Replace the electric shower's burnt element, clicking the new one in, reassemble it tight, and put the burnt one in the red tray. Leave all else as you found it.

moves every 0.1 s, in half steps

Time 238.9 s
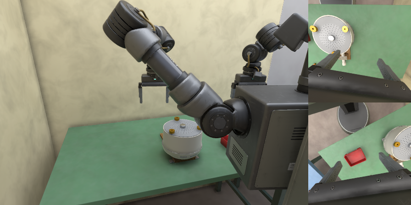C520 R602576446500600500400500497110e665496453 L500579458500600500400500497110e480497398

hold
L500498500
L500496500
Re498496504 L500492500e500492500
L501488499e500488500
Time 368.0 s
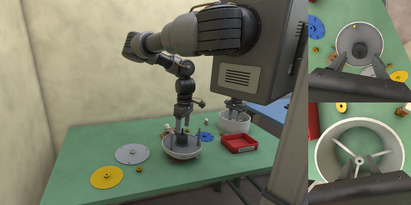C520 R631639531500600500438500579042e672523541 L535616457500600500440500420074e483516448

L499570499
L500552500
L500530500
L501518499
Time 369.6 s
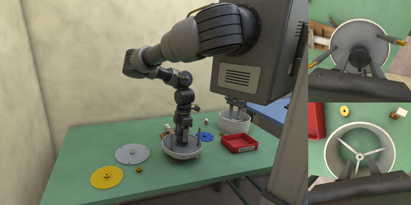C520 R630629530499600500439500579033e675519541 L535626457500600500537500407057e482532443

R473430479500510500500 L500500500500378500500e499506496
R449446461501514499500 L500500500500378500500e501492504
R426458444501516499500 L500500500500376500500
R416466437499516499500e393498532 L500500500500378500500e500502500
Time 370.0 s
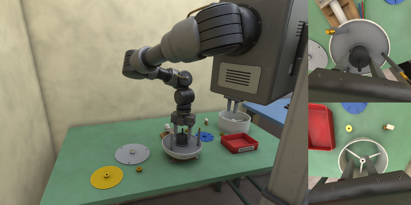C520 R620619522500600501446499584032e669515543 L535626457500600500594500465057e482532442

R413468434499516499500e376498530 L500500500500378500500e501498501
R413470432499516499500e366498523 L500500500500378500500
R412470430500518500500e359500513 L500500500500376500500e503496503
R412470430500518500500e354496503 L500500500500376500500e500496503
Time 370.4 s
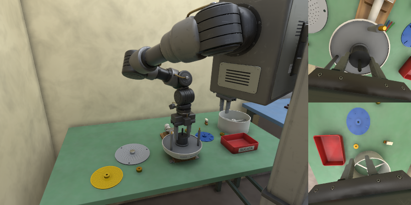C520 R602613509500600500456500590032e643515548 L535626457500600500589500546057e482533442

R412470433500518500500e353490493 L500500500500378500500
R416472437500518500500 L500500500500378500500e501500501
R430476446500518500500 L500500500500378500500e501498501
R447480457500516500500 L500500500500376500500
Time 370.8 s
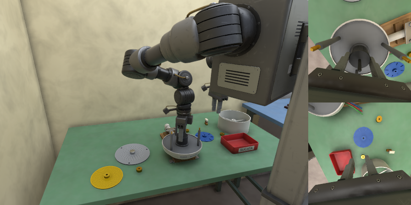C520 R587607497500600500467500595032e616513545 L535626457500600500526500597057e482532442

R467488474500516500500 L500500500500378500500e501498501
R481494487500516500500 L500500500500378500500
R493498496 L500500500500376500500e501498501
L500500500500376500500e501494504
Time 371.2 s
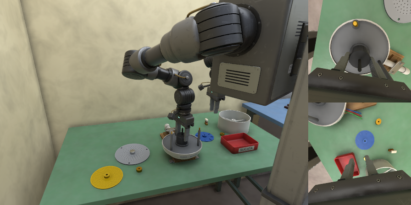C520 R584606494500600501475500597032e609512543 L535626457500600500445500584057e482533442

L500500500500378500500
L500500500500378500500e501504499
L500500500500378500500e503496503
L500500500500386500500
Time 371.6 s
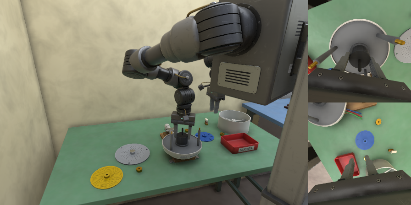C520 R584606494500600500475500597032e609512543 L535626457500600500401500516057e482532442

R500500500 L500500500500424500500
L500500500500466500500e500502500
hold
hold
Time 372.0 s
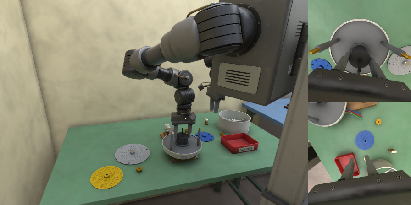C520 R584606494500600500475500597032e609512543 L535626457500600500400500492057e482532442

hold
L500502500500548500511
L500502500500594500500
L500500500500620500500e506476514
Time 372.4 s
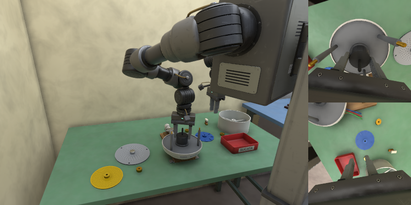C520 R584606494500600500475500597032e609512543 L535626457500600500405500531066e482531443

L500500500500622500500
L500500500500622500500
L500500500500622500500e509476514
R500500500500502500500 L501500499500622500500
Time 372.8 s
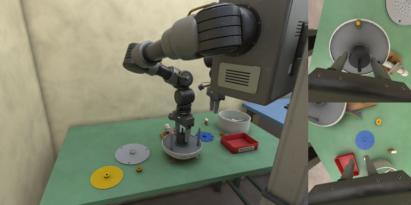C520 R584606494500600500475500597032e609512543 L535626457500600500460500592068e484527446

L500498500500622500500
L501500499500622500500e509476514
L500500500500622500500
L500500500500622500500
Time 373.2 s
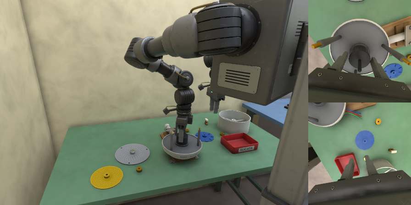C520 R584606495500600500476500597032e609512543 L536626457500600500541500591068e485522449

L500500500500622500500e503496503
L500500500500622500500
L499500499500622500500e499502499
L500498500500622500500
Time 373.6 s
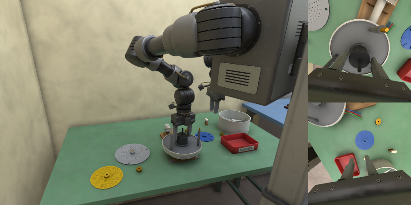C520 R584606495500600500476500597032e609512543 L535626457500600500595500531068e486520450

L501500499500622500500e504494504
L500500500500622500500e499502499
L500500500500624500500
L499500499500622500500e496506496
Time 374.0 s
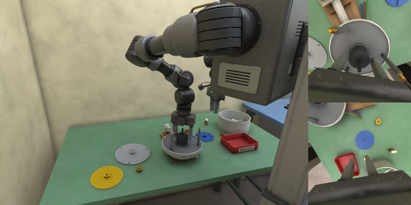C520 R584606495500600500476500597032e609512543 L536626458500600500587500451068e487520450

L500500500500606500460e496506496
L500500497500530500460
L500498500500444500460
L500500500500392500460
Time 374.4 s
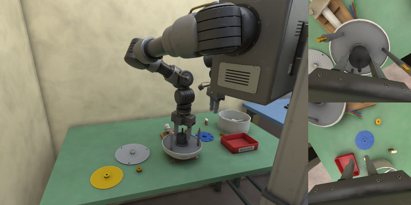C520 R584606495500600500476500597032e609512543 L535626457500600500584500446057e485522448

L500500500500378500490
L500500500500378500490
L500500500500378500490
L500500500500378500500e490518487
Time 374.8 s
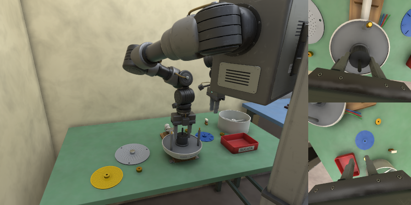C520 R584606495500600500476500597032e609512543 L535626457500600500597500526057e483528445

L501500499500378500500
L501500499500376500500
L500500500500378500500
L500500500500378500500e499506496
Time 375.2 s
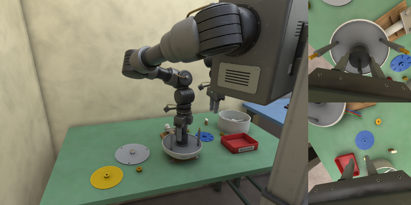C520 R584606495500600500476500597032e609512543 L535626457500600500545500589057e482532442

L500500500500378500500e500494503
L500500500500376500500
L500498500500376500500e500500500
L500500500500378500500e501494504
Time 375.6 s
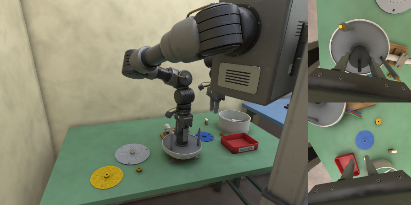C520 R584606495500600500476500597032e609512543 L535626457500600500464500593057e482532442

L500500500500378500500
L500498500500376500500e500494503
L500500500500378500500
L500500500500378500500e503504500
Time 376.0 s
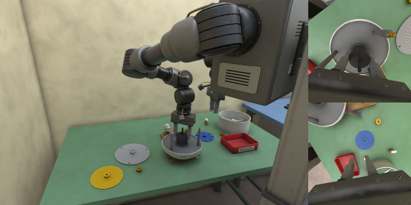C520 R584606495500600500476500597032e609512543 L535626457500600500407500536057e482532443

L500500500500386500500
L500500500500422500500
hold
hold
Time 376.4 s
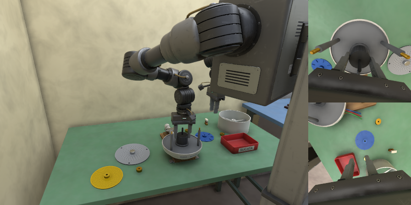C520 R584606494500600500476500597032e609512543 L535626457500600500400500492057e482534442

hold
L500500500500546500511
L500500500500592500500
L500500500500620500500e506476514
